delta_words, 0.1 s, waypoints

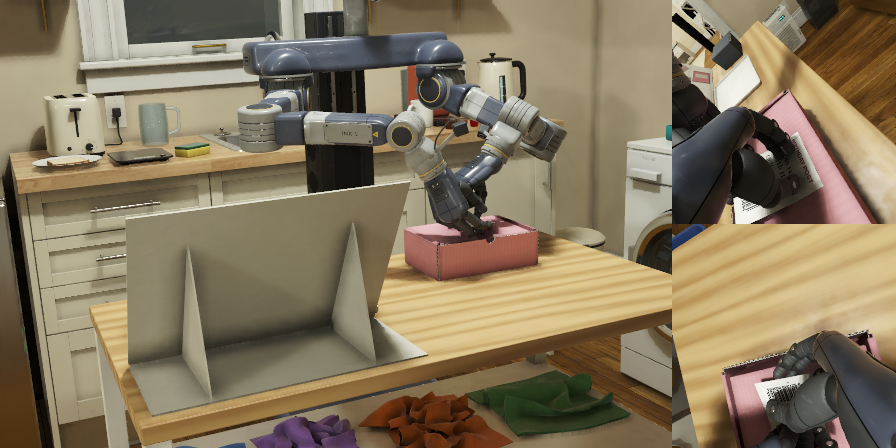R 276 385 1614, 69 53 49, -4 71 -70, 24, tips 15 26 125, 24 65 125, 6 66 125, -10 40 66, -22 39 59. L 255 404 1687, -1 100 -1, 95 1 31, 23, tips 15 -28 124, 24 -65 125, 6 -67 126, -10 -40 66, -21 -39 60. Base. Camera 494, -1 23 97, 100 5 0

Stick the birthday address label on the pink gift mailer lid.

R right 5 up 5 near 10 tipaway 0 open 3t499498500i500500500m500501501r500501500l500500500 L right 1 down 4 tipaway 1 tipright 1 open 1t500500500i500500500m500498500r500500500l500500500 B500500500
